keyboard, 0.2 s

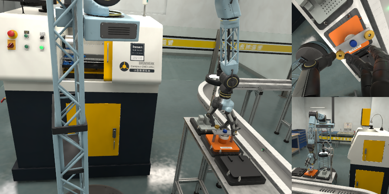R 469 666 1153, 0 100 0, 87 0 -49, 24, tips 0 -25 175, 30 94 176, 0 22 178, -30 95 176. Base. Camera 799, 4 42 91, 100 -9 0

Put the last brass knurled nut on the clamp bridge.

> x16
